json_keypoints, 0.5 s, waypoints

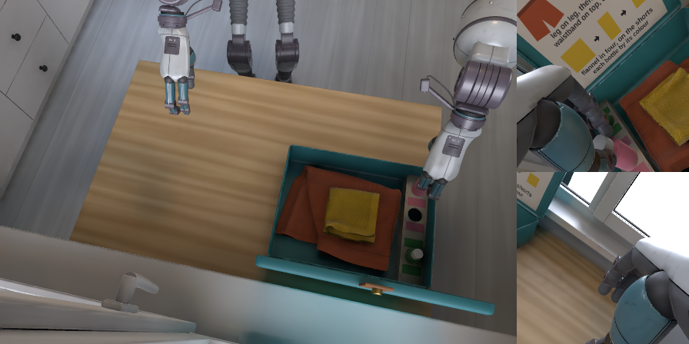R 657 -180 1008, 18 -3 -98, 98 -12 18, 65, tips 21 16 153, 30 101 155, 6 101 155. L 875 399 971, 4 8 -100, -93 36 0, 15, tips 21 -39 153, 30 -74 154, 6 -74 154. Camera 1217 38 1873, -37 -4 -93, 0 100 -4
{"right": {"points": [635.6, -177.1, 1126.2, 615.9, -175.1, 1000.5, 698.6, -185.5, 1016.0], "thumb": [20.8, 15.6, 153.1], "index": [30.2, 100.8, 154.8], "middle": [5.5, 100.8, 154.6]}, "left": {"points": [870.9, 388.8, 1090.1, 858.6, 405.2, 970.6, 891.7, 392.4, 970.7], "thumb": [21.3, -38.5, 152.8], "index": [30.2, -74.5, 154.4], "middle": [6.1, -74.4, 154.5]}}

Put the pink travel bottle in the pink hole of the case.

{"right": {"points": [635.8, -177.4, 1125.9, 616.1, -175.2, 1000.2, 698.8, -185.7, 1015.6], "thumb": [20.9, 15.4, 153.1], "index": [30.1, 101.0, 154.9], "middle": [5.5, 101.0, 154.6]}, "left": {"points": [909.4, 399.4, 1035.7, 904.6, 413.9, 916.2, 923.6, 406.3, 916.3], "thumb": [22.2, -49.3, 149.9], "index": [29.7, -66.8, 152.0], "middle": [6.4, -70.5, 153.1]}}
